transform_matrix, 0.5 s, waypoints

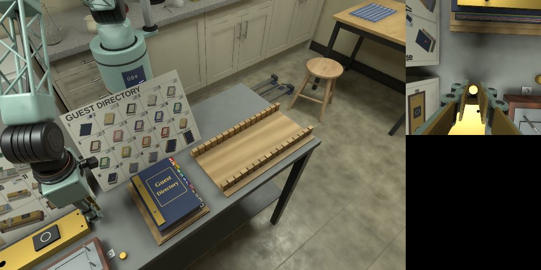R 831 -430 902, 0 0 -100, 100 -9 0, 20. Base. Camera 1310 -313 1618, -56 36 -74, 57 82 -4
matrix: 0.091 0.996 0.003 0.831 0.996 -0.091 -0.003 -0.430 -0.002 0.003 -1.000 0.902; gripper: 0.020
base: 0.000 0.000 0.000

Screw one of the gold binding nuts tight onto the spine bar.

matrix: -0.316 0.949 0.004 0.831 0.949 0.316 -0.003 -0.362 -0.004 0.003 -1.000 0.970; gripper: 0.000
